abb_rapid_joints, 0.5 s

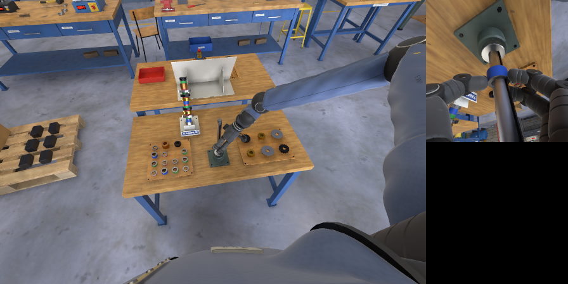R joints 86 46 -124 105 -27 0 -2, 714 -158 117, 12 48 -87, -83 53 18, 26, tips 0 -25 158, 15 25 160, -15 23 160. Torso joints 892. Base. Head -11 52. Camera 131 -22 930, 60 -11 -79, -18 -98 0
MoveAbsJ [86.3,46.2,-123.8,104.7,-27.3,-0.4,-2.1], vmax, fine, tool0;
g_MoveTo 26.2;
Set_thumb [0.0,-25.1,158.0];
Set_index [15.2,24.7,160.4];
Set_middle [-15.2,22.5,159.8];
Set_torso [891.7];
Set_base [0.0,0.0,0.0];
Set_head [-10.6,52.3];

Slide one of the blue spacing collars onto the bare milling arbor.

MoveAbsJ [81.9,44.7,-123.7,101.2,-24.6,-1.2,-4.5], vmax, fine, tool0;
g_MoveTo 11.1;
Set_thumb [0.0,-20.2,155.9];
Set_index [15.2,19.6,158.5];
Set_middle [-15.2,20.1,158.6];
Set_base [0.0,0.1,0.0];
